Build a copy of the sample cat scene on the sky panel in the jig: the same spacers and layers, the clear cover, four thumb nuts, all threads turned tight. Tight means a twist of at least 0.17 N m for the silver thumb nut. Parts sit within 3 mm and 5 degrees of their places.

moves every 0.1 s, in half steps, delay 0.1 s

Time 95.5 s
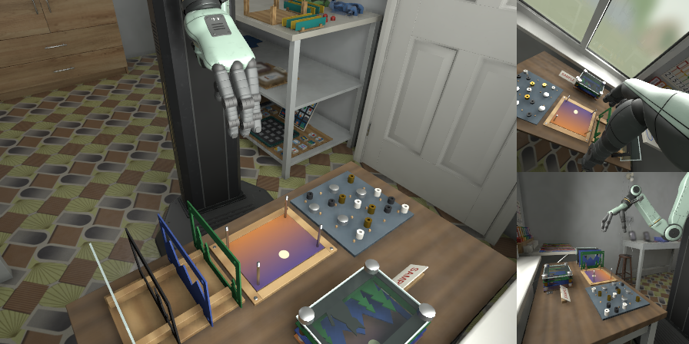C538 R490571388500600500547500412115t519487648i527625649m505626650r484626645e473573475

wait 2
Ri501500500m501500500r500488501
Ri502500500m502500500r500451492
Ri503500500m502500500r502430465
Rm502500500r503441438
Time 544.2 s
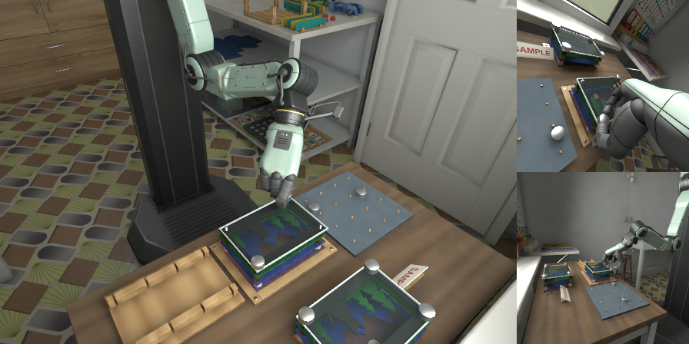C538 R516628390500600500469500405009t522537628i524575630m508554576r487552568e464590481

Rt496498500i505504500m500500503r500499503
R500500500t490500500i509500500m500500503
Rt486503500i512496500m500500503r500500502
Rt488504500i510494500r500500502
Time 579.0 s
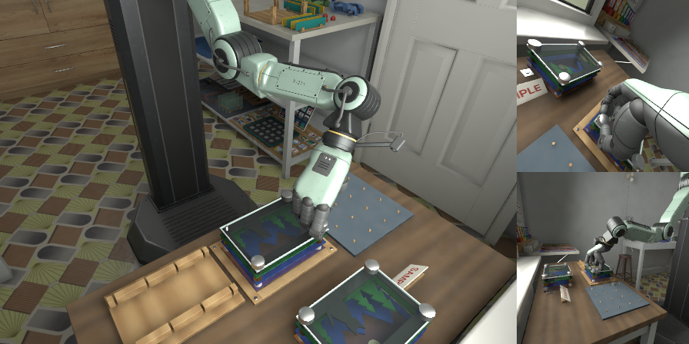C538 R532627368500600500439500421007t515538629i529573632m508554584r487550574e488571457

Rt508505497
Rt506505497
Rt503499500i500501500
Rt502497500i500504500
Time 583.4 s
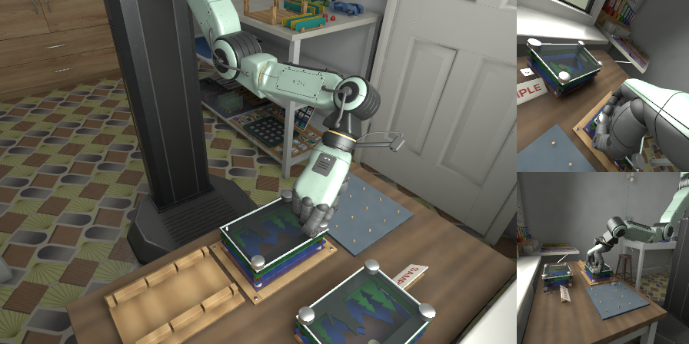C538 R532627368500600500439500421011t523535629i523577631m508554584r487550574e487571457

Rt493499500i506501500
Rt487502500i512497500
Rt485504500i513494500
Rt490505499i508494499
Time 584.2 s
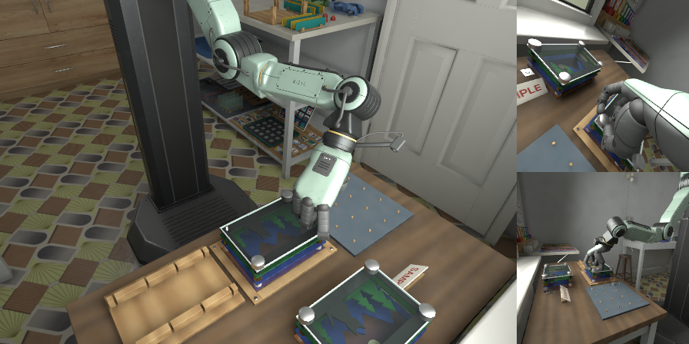C538 R532627368500600500439500421002t509541628i536570630m508554584r487550574e488571457

Rt505504499
Rt506503499i495497498
Rt508502499i495497498
Rt509502498i494498498
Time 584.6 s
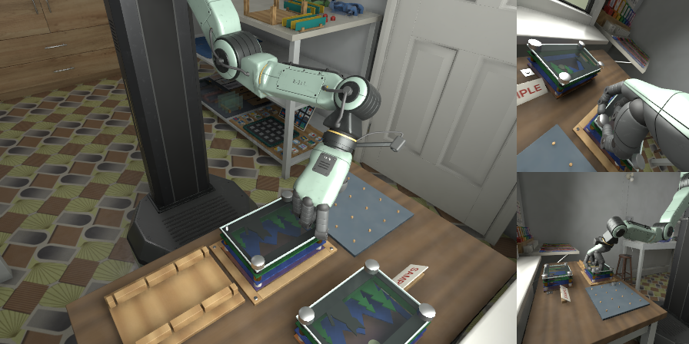C538 R532627368500600500439500421003t511540629i534571631m508554584r487550574e488571457

Rt510503497i494497497
R500502500t509504497i493496497
Rt508505498
Rt506505498i498494498
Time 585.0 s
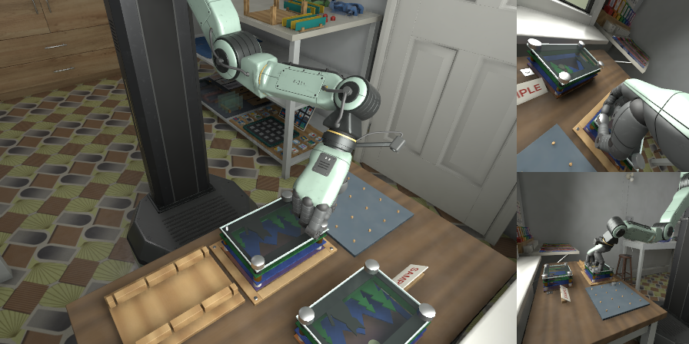C538 R532627368500600500439500421008t520537629i525575631m508554584r487550574e488571457

Rt503499500i499501500
Rt502498499i499504500
Rt501497499
Rt496498499i504502499
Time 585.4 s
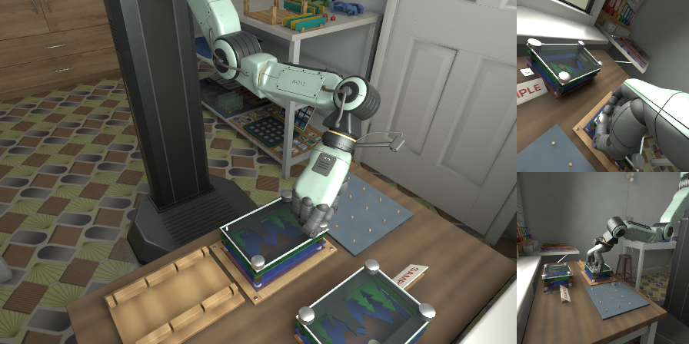C538 R532628368500600500439500421012t523535629i523578631m508554584r487550574e487571457

Rt490500500i510499500
Rt485503500i513495500
Rt487505500i511494500
Rt494506500i505494499
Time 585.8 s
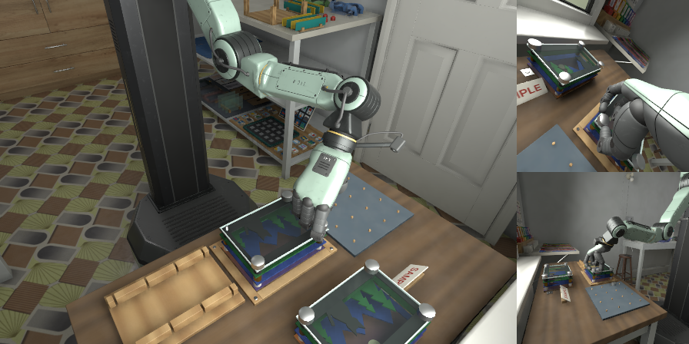C538 R532628368500600500439500421011t511535628i535576631m508554584r487550574e488571457

Rt501507500i499493499
Rt505508499i495492498
Rt506505499
Rt506504499
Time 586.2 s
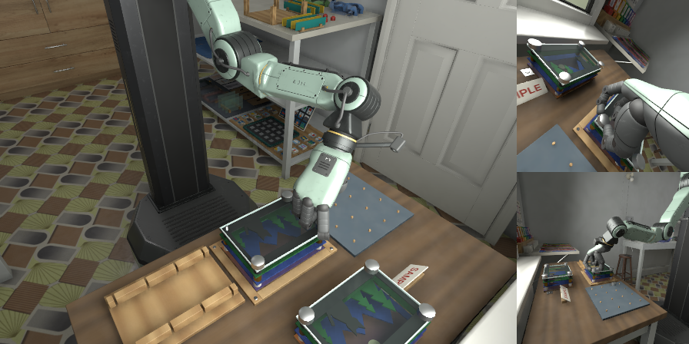C538 R532628368500600500439500421001t508541629i536569631m508554584r487550574e488571457

Rt506503498i496497498
Rt507503498i495497498
Rt509503498i494498498
Rt509503498i493497498
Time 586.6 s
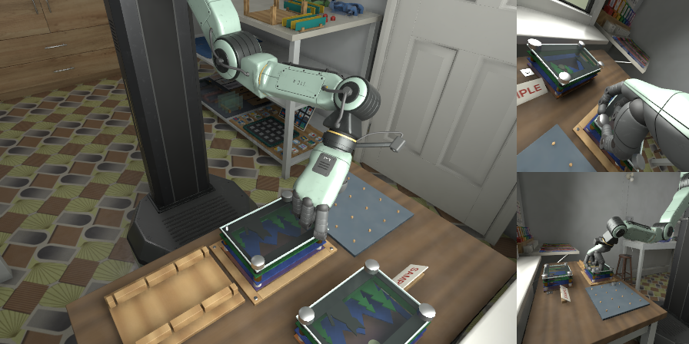C538 R532628368500600500439500421005t512539629i533571631m508554584r487550574e488571457

Rt510504498i494497498
Rt509504497i495496497
hold
Rt504499499i498500499
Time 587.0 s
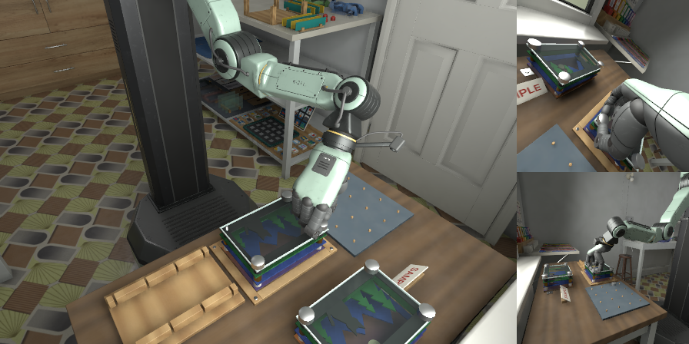C538 R532628368500600500439500421009t521537629i525575631m508554584r487550574e488571457

Rt502498499i499502500
Rt502497500i499504500
Rt498498500i501503500
Rt492500500i507500500
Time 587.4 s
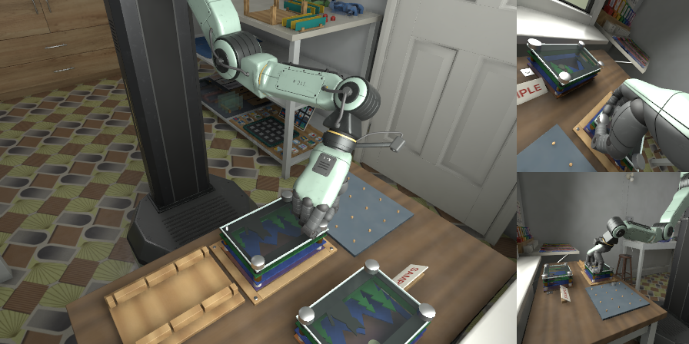C538 R532628368500600500439500421013t523534629i523578631m508554584r487550574e488571457

Rt486502500i513497500
Rt486504500i513494500
Rt491505500i507494500
Rt499506500i501493499
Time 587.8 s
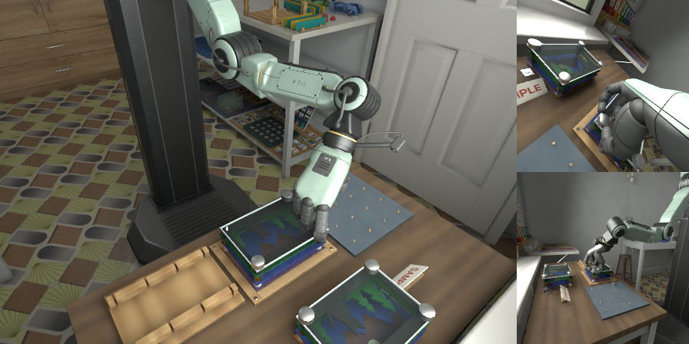C538 R532628368500600500439500421009t508536629i537575631m508554584r487550574e488571457

Rt504508499i496492498
Rt505508499i495493498
Rt505505499
Rt506503498i496497498
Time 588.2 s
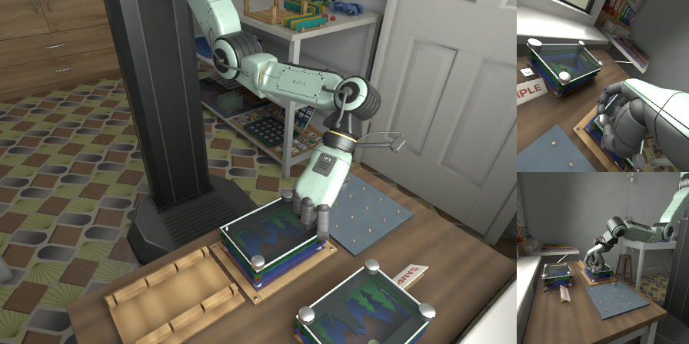C538 R532628368500600500439500421001t509541629i536569631m508554584r487550574e488571457

Rt507503498i495497498
Rt508502498
Rt509503498i494497497
Rt510504497i494497497
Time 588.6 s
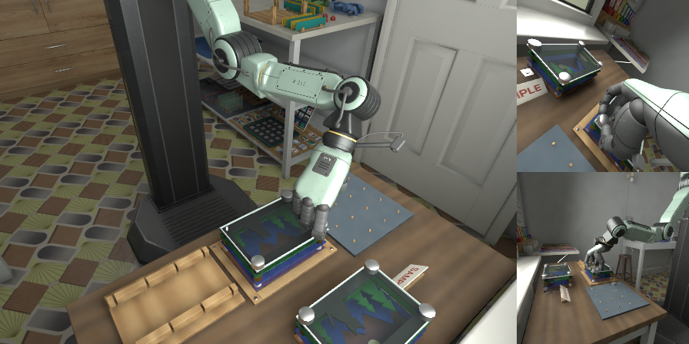C538 R532628368500600500439500421006t513538629i532572632m508554584r487550574e488571457

Rt509504497i494496497
Rt508505497
Ri499494498
Rt503499500i499501500
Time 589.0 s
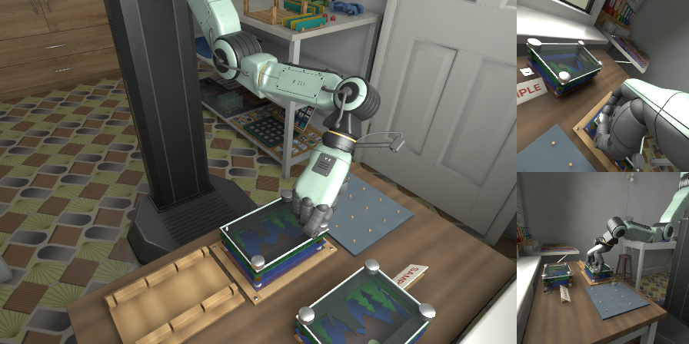C538 R532628368500600500439500421009t522536629i524575631m508554584r487550574e488571457

Rt502497500i499504500
Rt500497499
Rt495499499i505502499
Rt488501500i511498500
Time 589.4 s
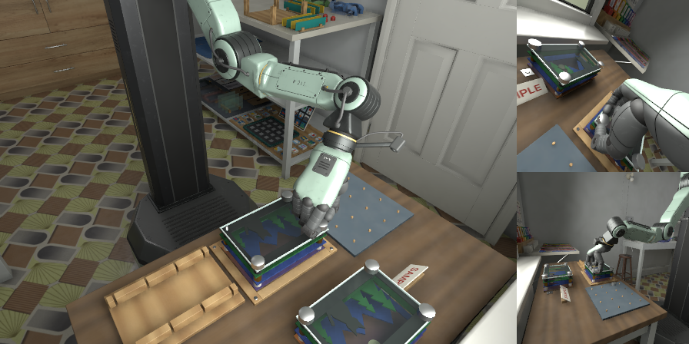C538 R532628368500600500439500421014t523533628i523579631m508554584r487550574e488571457

Rt485504500i514495500
Rt489505500i510494500
Rt496506500i503494499
Rt502507499i497493498
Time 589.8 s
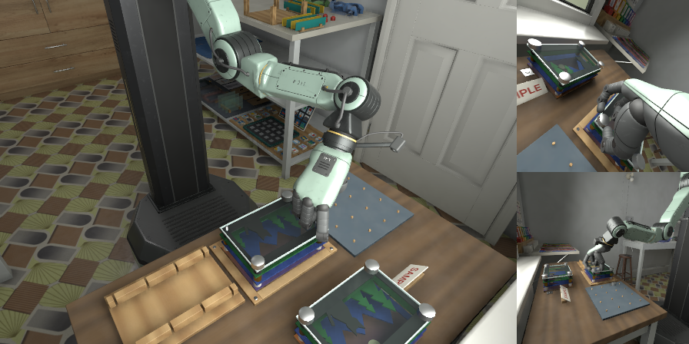C538 R532628368500600500439500421007t507538628i538573631m508554584r487550574e488571457

Rt505508499i495492498
Rt505505499i496495499
Rt505504499
Rt507503498i496497498
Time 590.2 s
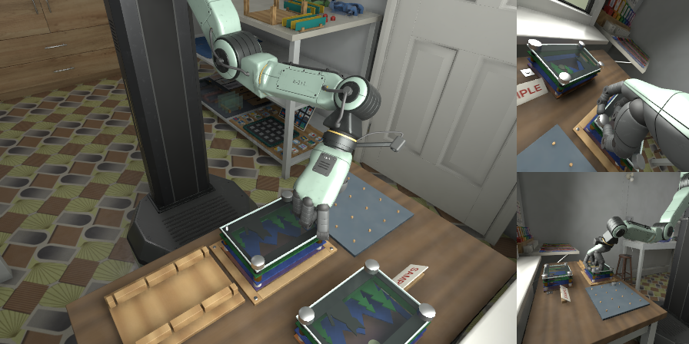C538 R532627368500600500439500421002t509541629i536570631m508554584r487550574e488571457

Rt508503498i495497497
Rt509503497i494497497
Rt509503497i493497497
Rt509504497i494496497
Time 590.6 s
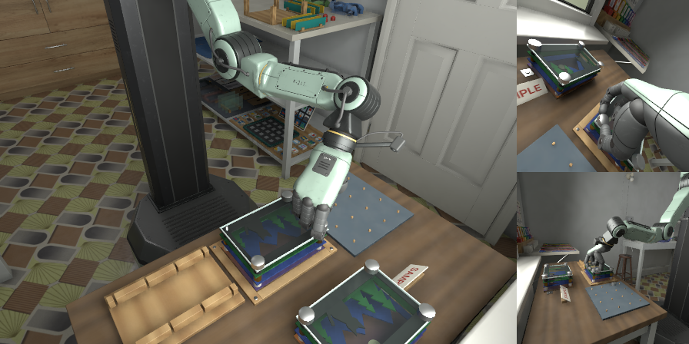C538 R532627368500600500439500421007t515538629i531573631m508554584r487550574e488571457

Rt508505497i495495497
Rt506505498i498494498
Rt502499500i498500500
Rt502498500i499503500
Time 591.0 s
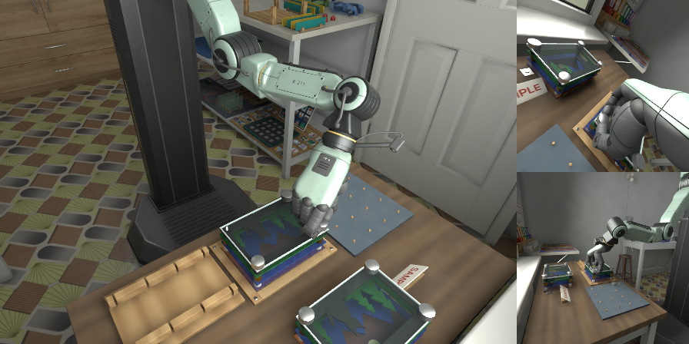C538 R532628368500600500439500421009t522536629i524575631m508554584r487550574e488571457

Rt501497499i499504499
Rt498498499i503503499
Rt490500500i508500500
Rt485503500i513496500
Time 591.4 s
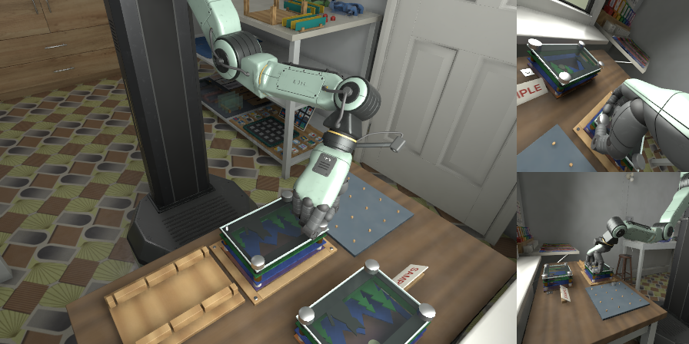C538 R532628368500600500439500421014t522533628i525579630m508554584r487550574e488571457

Rt486505500i512494500
Rt493505500i506494500
Rt500506499i499493499
Rt505508499i496492498
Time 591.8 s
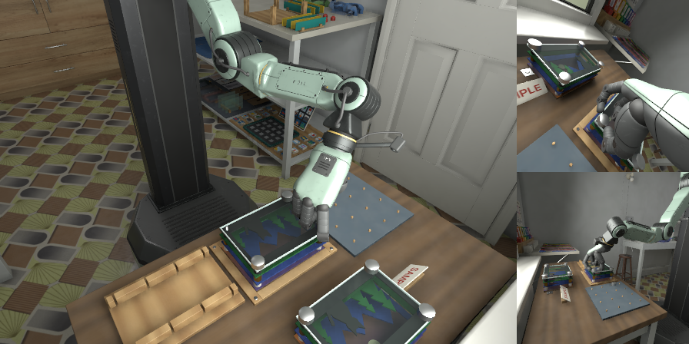C538 R532628368500600500439500421006t507538629i538573631m508554584r487550574e488571457

Rt506506499i496494498
hold
R500502500t506503499i496497499
Rt507503498i495497498
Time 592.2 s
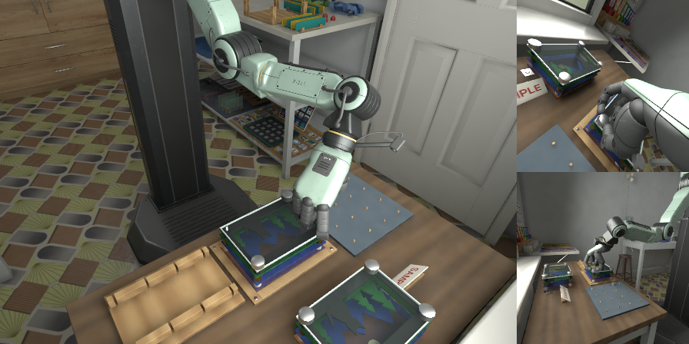C538 R532627368500600500439500421002t509541629i536570631m508554584r487550574e488571457

Rt508502498i494498498
Rt509503498i494497498
Rt510504498i494496498
Rt509504498i494495498
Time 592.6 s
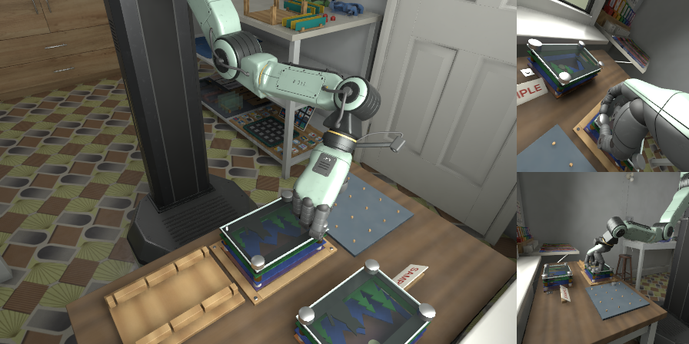C538 R532628368500600500439500421007t516538629i529574632m508554584r487550574e488571457

Rt507505497
Rt504499499i498500499
Ri500502499
Rt502497499i500504499
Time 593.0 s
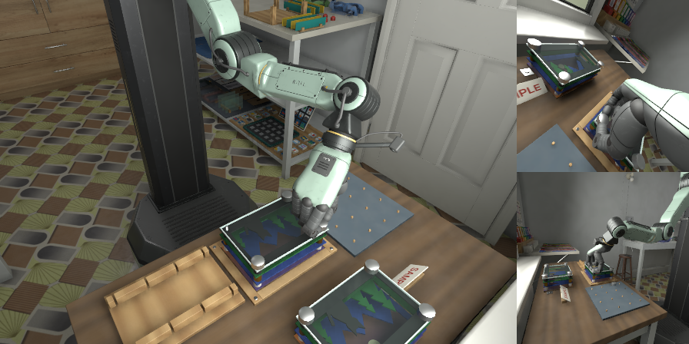C538 R532628368500600500439500421010t522536629i523576631m508554584r487550574e487571457

Rt500498500i501503500
Rt494499500i506501500
Rt487501500i511497500
Rt485504500i513494500
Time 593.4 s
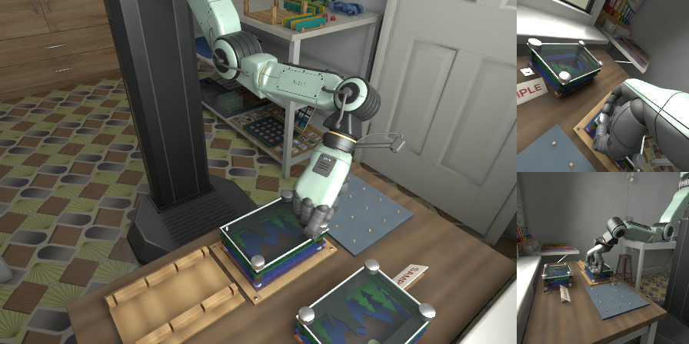C538 R532628368500600500439500421013t519534628i528579631m508554584r487550574e488571457

Rt489505500i508494500
Rt497506500i502494500
Rt503507499i497493498
Rt506508499i496493498
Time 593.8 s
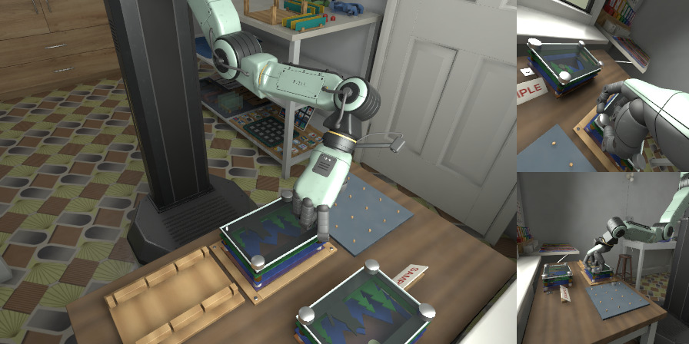C538 R532628368500600500439500421004t507540628i537571631m508554584r487550574e488571457

Rt505505499i496495498
Rt506504499i496496498
Rt506503498i495497498
Rt508502498i495497498
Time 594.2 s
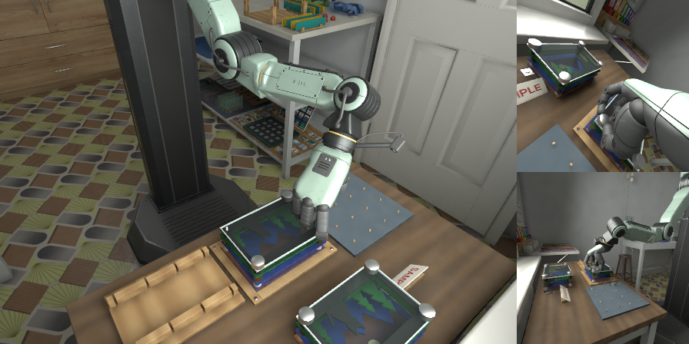C538 R532628368500600500439500421002t510541629i535570631m508554584r487550574e488571457

Rt509502498i494497498
Rt510503498i494497498
Rt509504497i494496497
R500500500t508505497
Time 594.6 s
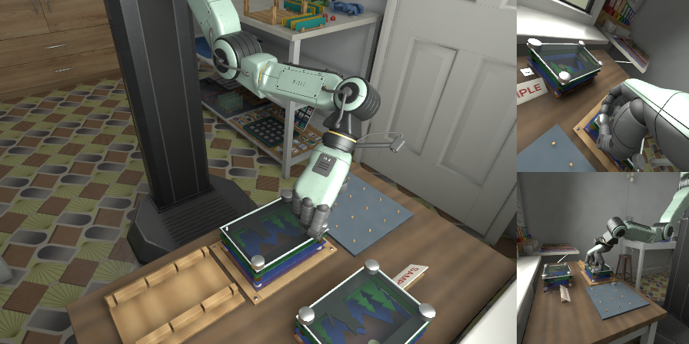C538 R532628368500600500439500421008t517537629i528574632m508554584r487550574e488571457

Rt506505497i498494497
Rt503499499i499501499
Rt502498500i499504500
Rt501497500
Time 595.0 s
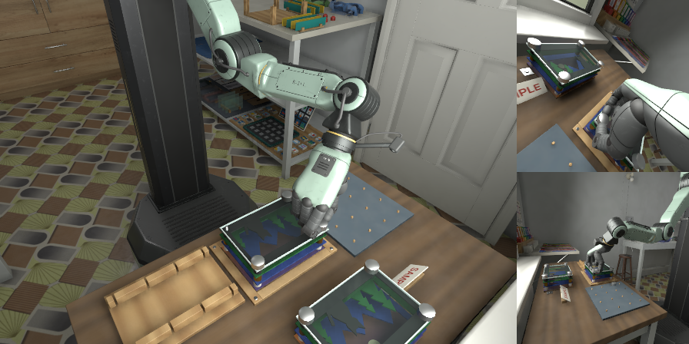C538 R532628368500600500439500421010t523536629i524576631m508554584r487550574e487571457

Rt496498500i504502500
Rt489500500i509499500
Rt485503500i513495500
Rt487505500i511494500
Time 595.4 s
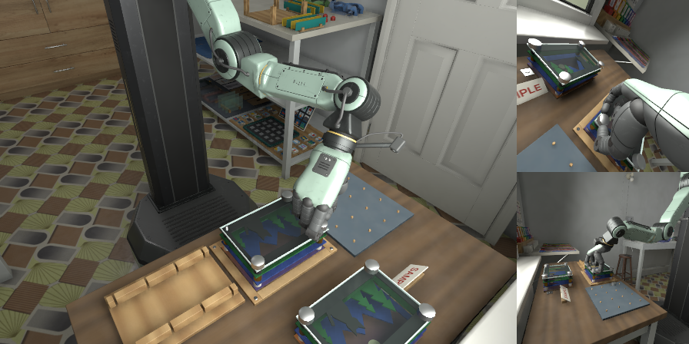C538 R532628368500600500439500421013t516534629i530578631m508554584r487550574e488571457

Rt495506499i505494499
Rt502507499i499493498
Rt505508499i495492498
Rt505505499
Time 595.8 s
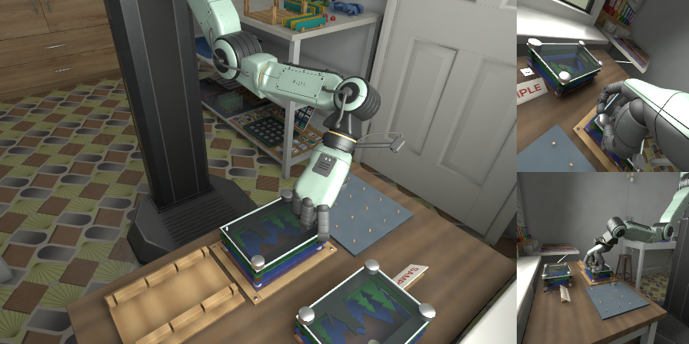C538 R532628368500600500439500421002t508541628i537570630m508554584r487550574e488571457

Rt505504499
Rt506503499i496497498
Rt507503498i495497497
Rt509502498i494498497
